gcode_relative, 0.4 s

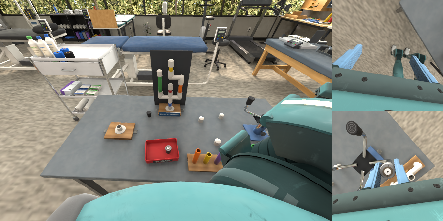R 45 -748 239, 11 -27 -96, -93 -36 0, 30. L 426 336 320, 0 0 -100, 0 -100 0, 110. Base. Head -34 44. Camera 97 -47 581, 59 -41 -69, -57 -82 0

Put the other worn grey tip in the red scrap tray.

T1 G91 G1 X29.0 Y18.4 Z9.6 A1.1 B0.7 C-0.1 S28.1
